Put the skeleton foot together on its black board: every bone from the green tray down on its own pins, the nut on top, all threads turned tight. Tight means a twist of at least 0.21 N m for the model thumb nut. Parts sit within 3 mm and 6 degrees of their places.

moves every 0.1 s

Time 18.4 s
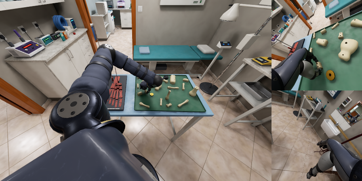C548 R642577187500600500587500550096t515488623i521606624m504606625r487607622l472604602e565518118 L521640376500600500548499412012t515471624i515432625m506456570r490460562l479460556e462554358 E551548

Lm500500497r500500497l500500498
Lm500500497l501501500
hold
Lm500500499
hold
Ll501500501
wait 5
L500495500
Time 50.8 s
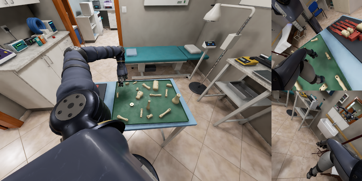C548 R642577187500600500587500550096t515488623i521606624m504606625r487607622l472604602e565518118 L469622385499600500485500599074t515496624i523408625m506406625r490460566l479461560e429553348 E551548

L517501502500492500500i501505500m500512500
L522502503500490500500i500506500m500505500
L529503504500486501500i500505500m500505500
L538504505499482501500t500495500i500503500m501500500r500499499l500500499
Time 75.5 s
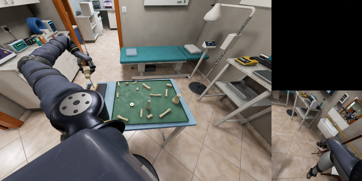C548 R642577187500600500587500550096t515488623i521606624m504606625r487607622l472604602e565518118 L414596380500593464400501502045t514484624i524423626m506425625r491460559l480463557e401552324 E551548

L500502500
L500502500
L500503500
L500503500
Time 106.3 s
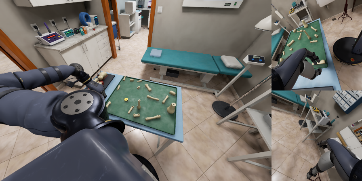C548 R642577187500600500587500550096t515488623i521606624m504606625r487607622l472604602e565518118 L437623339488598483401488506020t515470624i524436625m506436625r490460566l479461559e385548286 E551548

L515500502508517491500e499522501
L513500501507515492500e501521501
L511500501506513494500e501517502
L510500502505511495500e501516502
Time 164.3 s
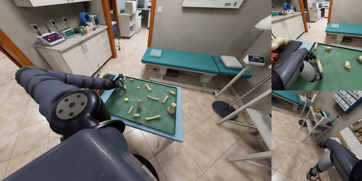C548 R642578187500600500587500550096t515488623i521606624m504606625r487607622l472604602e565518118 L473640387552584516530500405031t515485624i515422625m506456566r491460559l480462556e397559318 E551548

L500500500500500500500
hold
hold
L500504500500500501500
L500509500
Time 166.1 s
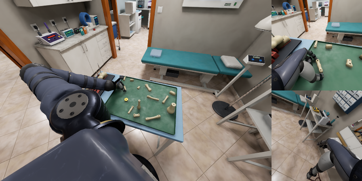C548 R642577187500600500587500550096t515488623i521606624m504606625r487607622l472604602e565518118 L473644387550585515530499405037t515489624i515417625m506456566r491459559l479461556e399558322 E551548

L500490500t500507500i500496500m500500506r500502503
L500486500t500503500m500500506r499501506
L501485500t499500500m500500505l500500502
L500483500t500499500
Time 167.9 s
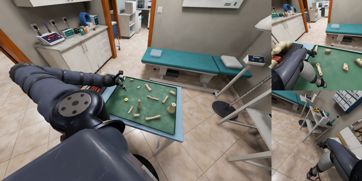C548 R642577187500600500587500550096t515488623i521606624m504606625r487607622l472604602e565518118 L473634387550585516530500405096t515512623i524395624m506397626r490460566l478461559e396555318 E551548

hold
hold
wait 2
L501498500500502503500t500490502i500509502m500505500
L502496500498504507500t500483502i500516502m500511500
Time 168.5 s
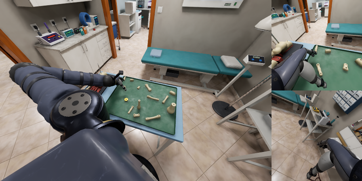C548 R642577187500600500587500550096t515488623i521606624m504606625r487607622l472604602e565518118 L473634387549586515529500404096t515510623i524396625m506395625r490460566l478461559e397555318 E551548

L503496499497508512500t500484501i500515501m500512500
L504497499497512515500t500489500i500510500m500512500
L504498500498517515500t500490500i500509500m500512500
L504499500499522513500t500485500i500510500m500512500
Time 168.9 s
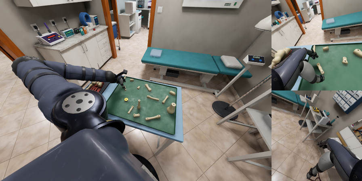C548 R642578187500600500587500550096t515488623i521606624m504606625r487607622l472604602e565518118 L474633386535593506516500401069t515494624i524412626m506409625r490460566l478461559e399551322 E551548

L502499500500525510500t500487500i500510500m500512500
L502499500500526508500t500490500i500510500m500512500e502493502
L502499500501526507500t500491500i500513500m500512500
L502499500502526507500t500492500i500509500m500512500
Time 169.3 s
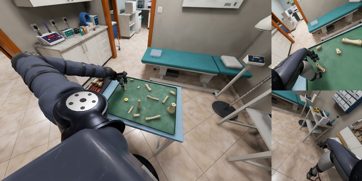C548 R642578187500600500587500550096t515488623i521606624m504606625r487607622l472604602e565518118 L475633386520598494475500403037t515478625i524427626m506426626r490460566l478461559e401547324 E551548

L501500500503526506500t500497499i500504499m500502499r500500499
L502499500503526505500t500499500i500503500m500503500r501500500
L502499499503527504500t500499499i500503499m500502499r500499500e505494505
L501499499503527504500t501494499i499505499m500505499r500500499l501499499
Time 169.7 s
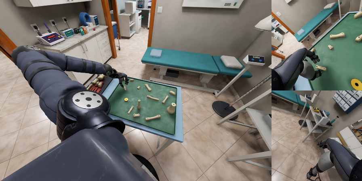C548 R642578187500600500587500550096t515488623i521606624m504606625r487607622l472604602e565518118 L475633385510599493440500420027t515474624i524433626m506432625r490460566l479461559e403543326 E551548

L501500500504527504500t500499500i500501500m500501500r499500500l501500500
L501500499504526503500t500497500i500502500m500501500r500500499
L502499498504526502500t500501501i500499501m500500501r500500501l500500501
L502499498504525502500t500497500i500501500m500501500r501500500
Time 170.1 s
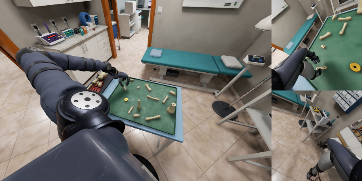C548 R642577187500600500587500550096t515488623i521606624m504606625r487607622l472604602e565518118 L475632385503600495417500444022t515471624i524435625m506434625r490460565l479461559e403546327 E551548

L501501499504520502500t500501500i500499500r500500501
L500504499503514501500t500501500
L500509499501508501500
L500511500501504501500
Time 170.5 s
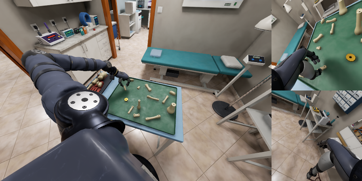C548 R642577187500600500587500550096t515488623i521606624m504606625r487607622l472604602e565518118 L475633385500600500405500468022t515472624i524435625m506434625r490460566l479461560e404549329 E551548

L500508500
L500503500500500500500
L500500500
hold
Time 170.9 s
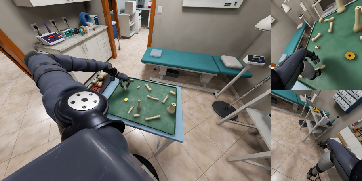C548 R642577187500600500587500550096t515488623i521606624m504606625r487607622l472604602e565518118 L475636385500600500405500470022t515472624i524435625m506434625r490460566l479461560e405549330 E551548

L500501500
L500508500
L500515500
L500517500
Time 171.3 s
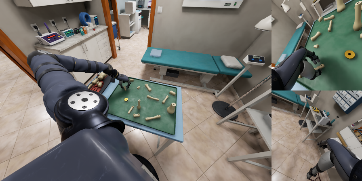C548 R642577187500600500587500550096t515488623i521606624m504606625r487607622l472604602e565518118 L475640385500600500405500470022t515472624i524435625m506434625r490460566l479461560e406550331 E551548

L500514500
L500508500
L500503500
hold
hold
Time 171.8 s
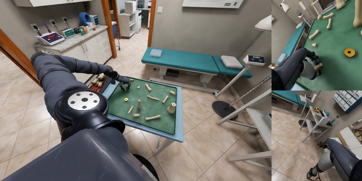C548 R642577187500600500587500550096t515488623i521606624m504606625r487607622l472604602e565518118 L475643385500600500405500470022t515472624i524435625m506434625r490460566l479461560e407551332 E551548

Lt500496500i500504500m500503500
Lm500504500
Lt500495500i500505500m500504500
Lt500496500i500505500m500504500
Lt500496500i500505500m500504500
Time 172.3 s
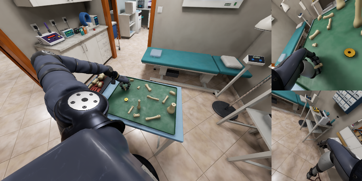C548 R642577187500600500587500550096t515488623i521606624m504606625r487607622l472604602e565518118 L475643385500600500405500470014t515467624i524439625m506438625r490460566l479461560e407551332 E551548

Lt500496500i500505500m500504500
Lt500501500i500501500m500502500
Lt500496498i500502499m500501499r500500499l500500499
Lt501492497i499503498m500502498r500500497l500500497
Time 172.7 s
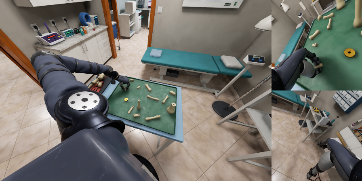C548 R642577187500600500587500550096t515488623i521606624m504606625r487607622l472604602e565518118 L475643385500600500405500470010t515466624i524442625m506441625r490460566l479461559e407551332 E551548

Lm500502499
Li499503499m500503499r500500497
Lr500500497l501499498
Ll501499498
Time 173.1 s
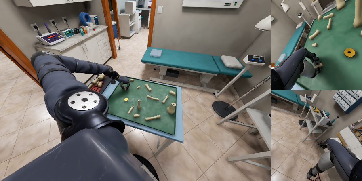C548 R642577187500600500587500550096t515488623i521606624m504606625r487607622l472604602e565518118 L475643385500600500405500470009t515465624i524442625m507441625r490460562l479460556e407551332 E551548

Lr500500498l502501500
Ll501501500
hold
Ll501501500
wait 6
L500494500
L499488500
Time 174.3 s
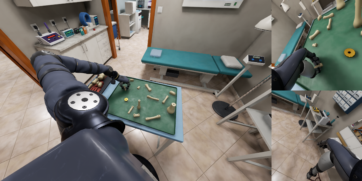C548 R642577187500600500587500550096t515488623i521606624m504606625r487607622l472604602e565518118 L475643385500600500405500470009t515465624i524442625m507441625r490460561l480462556e407551332 E551548

L498486499
L496486498500501500500
L489490496500503500500
L481493495500505499500
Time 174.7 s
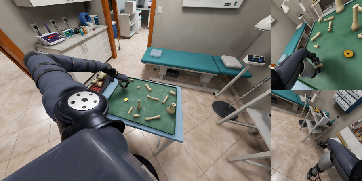C548 R642577187500600500587500550096t515488623i521606624m504606625r487607622l472604602e565518118 L473637384500600500404500472009t515465624i524442625m507441625r490460561l480462556e404549329 E551548

L471495492500506500500
L463494489500508500500
L453494486500510499500e481501473
L445493484500512499500e480504469
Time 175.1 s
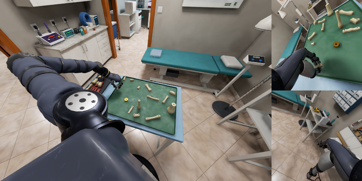C548 R642577187500600500587500550096t515488623i521606624m504606625r487607622l472604602e565518118 L458634380500600501401500483009t515465624i524442625m507441625r490460561l480462556e398548319 E551548

L440493482500513500500
L439494482499514500500
L439495482499514499500
L438496482499514499500
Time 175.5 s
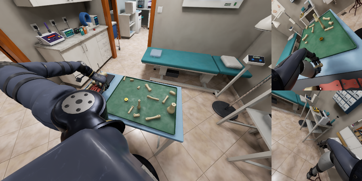C548 R642577187500600500587500550096t515488623i521606624m504606625r487607622l472604602e565518118 L432632372502600501400502503009t515465624i524442625m507441625r490460561l480462556e391549308 E551548

L438497482500514500500
L438499482500513500500
L440499483499513500500
L445501485499512501500
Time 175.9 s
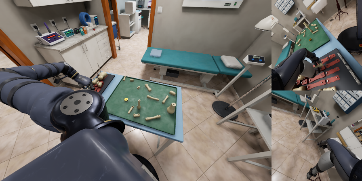C548 R642577187500600500587500550096t515488623i521606624m504606625r487607622l472604602e565518119 L406631364504600501403504523009t515465624i524442625m507441625r490460561l480462556e389551303 E551548

L462509490499509501500
L481516495499505501500
L493513499
hold
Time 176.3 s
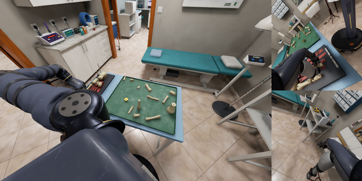C548 R642577187500600500587500550096t515488623i521606624m504606625r487607622l472604602e565518118 L395635361504600500405504531009t515465624i524442625m507441625r490460561l480462556e390555305 E551548

hold
hold
L500502501
L500505501499500500500
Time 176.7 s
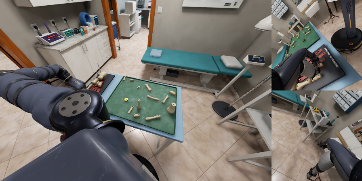C548 R642577187500600500587500550096t515488623i521606624m504606625r487607622l472604602e565518119 L395636361503600500405503531009t515465624i524442625m507441625r490460561l480462556e390555305 E551548

L500506501
L500504500
L500503500e501499503
L500503500
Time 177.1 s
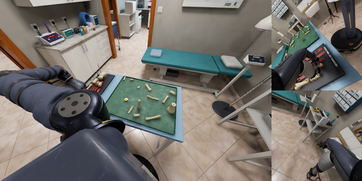C548 R642577187500600500587500550096t515488623i521606624m504606625r487607622l472604602e565518118 L395638361503600499405503531009t515465624i524442625m507441625r490460561l480462556e391556306 E551548

hold
L500501500
hold
hold
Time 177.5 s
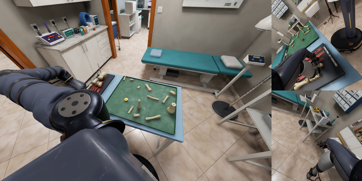C548 R642577187500600500587500550096t515488623i521606624m504606625r487607622l472604602e565518118 L395638361503600499405503531009t515465624i524442625m507441625r490460561l480462556e391556307 E551548

L500501500t501495498i500502499m500502499l500500501
L500503500t500498500i500501500m500501500
Lt500501500i500499500m500499500l501500500
Lt500502500i500498500m500498500l500500499
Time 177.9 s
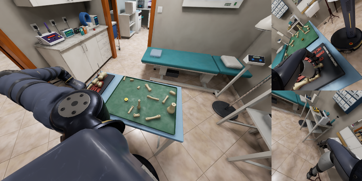C548 R642577187500600500587500550096t515488623i521606624m504606625r487607622l472604602e565518118 L395639361503600499405503531010t515466624i524442625m507440625r490460561l480462556e391556307 E551548

Lt500503500i500497500m500497500
L500499500
L500494500t500501500i500497500m500498500r500500502l500500501
L500489500t500501500r500500503l500500502
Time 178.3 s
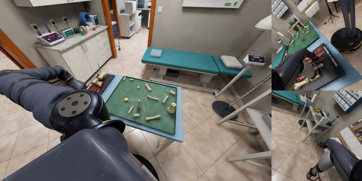C548 R642577187500600500587500550096t515488623i521606624m504606625r487607622l472604602e565518118 L395638361503600499405503531016t515468624i524438625m507437625r490460561l479462556e391556307 E551548

L501486499r500499503
L504486499i500499500r500500503
L511489500500499500500l500500501
L519493500r500500502
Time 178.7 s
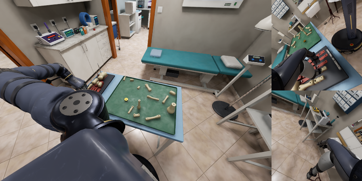C548 R642577187500600500587500550096t515488623i521606624m504606625r487607622l472604602e565518118 L397633361503600499405503530017t515469624i524437625m507437625r491460565l479462558e390553305 E551548

L528497500500498500500l500499501
L536499499500497500500l500499501
L546499499500497500500
L555499499500497500500t500501500l500500501e500493499
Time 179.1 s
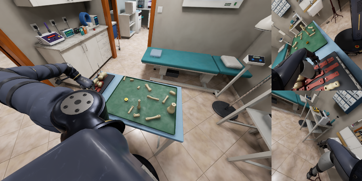C548 R642577187500600500587500550096t515488623i521606624m504606625r487607622l472604602e565518118 L412632361502600499404503527017t515469624i524437625m507437625r491459566l479461559e389550302 E551548

L561499499500496500500e502492505
L564499499500495500500
L565499499501493500500
L564499499501491500500
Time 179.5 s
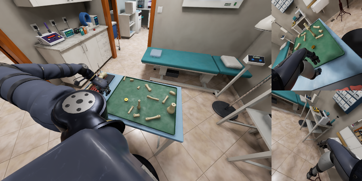C548 R642578187500600500587500550096t515488623i521606624m504606625r487607622l472604602e565518118 L443632360501600499402501518018t515470624i524437625m507437625r491460566l478461559e390548305 E551548

L563499499500488500500
L563499499500484500500
L564500500501481500500
L561500500501479500500
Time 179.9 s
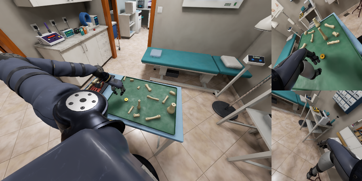C548 R642578187500600500587500550096t515488623i521606624m504606625r487607622l472604602e565518118 L470632360500600500400500494018t515470624i524437625m507437625r491460566l478461559e395545314 E551548

L549499499501481499500
L536499499501485499500
L528500500500487500500
L527500499500488500500
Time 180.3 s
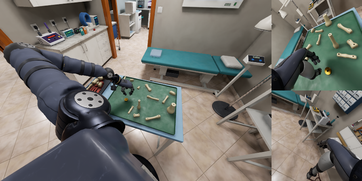C548 R642578187500600500587500550096t515488623i521606624m504606625r487607622l472604602e565518119 L485632360500600500404500472018t515470624i524437625m507437625r491460566l478461559e402540324 E551548

L528500499500487499500
L528500499500486499500
L528500500500485500500
L528500501500484500500
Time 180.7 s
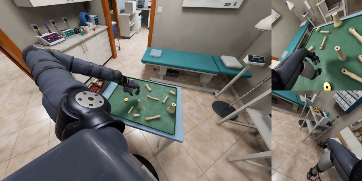C548 R642578187500600500587500550096t515488623i521606624m504606625r487607622l472604602e565518119 L497632360501600500412500453018t515470624i524437625m507437625r491459566l478461559e406545330 E551548

L535500501500480500500
L543500500500475501500
L548499500501472500500
L549499500501472500500
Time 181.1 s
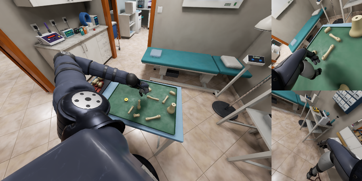C548 R642578187500600500587500550096t515488623i521606624m504606625r487607622l472604602e565518118 L516632360501600500434500425018t515470624i524437625m507437625r491460566l478461559e419556342 E551548

L547500500500473500500
L543501499500475501500e561525525
L532507499500481501500
L519512499500489500500
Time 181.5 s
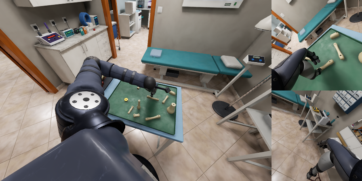C548 R642578187500600500587500550096t515488623i521606624m504606625r487607622l472604602e564518118 L531634360500600500461500408018t515470624i524437625m507437625r491460566l478461559e442567353 E551548

L507511499500495500500
hold
L500501500
L501500499
